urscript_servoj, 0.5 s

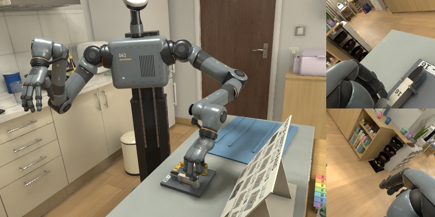R joints 19 38 9 138 41 -115 29, 480 -301 325, 0 1 -100, 100 0 0, 96, tips 17 -13 122, 29 106 123, 6 107 125, -18 107 121. L joints 20 60 -33 105 62 -50 -4, 577 253 65, 1 1 -100, -78 62 0, 15, tips 17 -31 123, 25 -63 124, 6 -63 124, -14 -43 56. Torso joints 706. Base. Camera 1338 241 596, -93 -10 -34, -8 99 -7
servoj([0.3379, 0.6702, 0.1530, 2.4009, 0.7156, -2.0015, 0.5027]) # right
rq_move(0) # right
set_thumb([0.017, -0.013, 0.122]) # right
set_index([0.029, 0.106, 0.123]) # right
set_middle([0.006, 0.107, 0.125]) # right
set_ring([-0.018, 0.107, 0.121]) # right
servoj([0.3540, 1.0425, -0.5838, 1.8412, 1.0857, -0.8765, -0.0640]) # left
rq_move(216) # left
set_thumb([0.017, -0.031, 0.123]) # left
set_index([0.025, -0.063, 0.124]) # left
set_middle([0.006, -0.063, 0.124]) # left
set_ring([-0.014, -0.043, 0.056]) # left
set_torso([0.706])
set_base([0.000, 0.000, 0.0000])

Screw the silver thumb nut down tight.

servoj([0.4058, 1.0564, -0.5925, 1.7852, 1.2867, -0.9003, -0.3347]) # left
rq_move(255) # left
set_thumb([0.019, -0.051, 0.116]) # left
set_index([0.024, -0.053, 0.121]) # left
set_middle([0.006, -0.052, 0.119]) # left
set_ring([-0.013, -0.042, 0.057]) # left
set_base([0.000, 0.000, 0.0003])
